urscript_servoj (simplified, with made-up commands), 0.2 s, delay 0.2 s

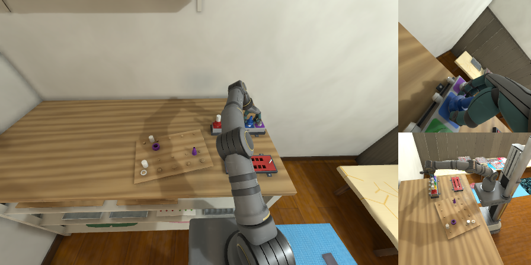R joints -18 56 -47 51 1 78 82, 597 -127 68, 0 1 -100, -6 -100 -1, 27, tips 14 17 105, 21 57 105, 5 58 105. Torso joints 449. Base. Camera 21 157 583, 70 -2 -72, -3 -100 0
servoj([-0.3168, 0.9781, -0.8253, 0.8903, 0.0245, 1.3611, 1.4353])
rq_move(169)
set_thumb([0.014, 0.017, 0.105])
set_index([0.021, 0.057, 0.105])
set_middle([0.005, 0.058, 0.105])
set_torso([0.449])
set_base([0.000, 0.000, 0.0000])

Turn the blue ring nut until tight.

servoj([-0.4142, 0.7875, -0.7946, 1.2226, -0.0525, 1.0014, 1.1459])
rq_move(151)
set_thumb([0.015, 0.015, 0.105])
set_index([0.021, 0.060, 0.106])
set_middle([0.005, 0.061, 0.105])
set_base([0.000, 0.000, 0.0002])
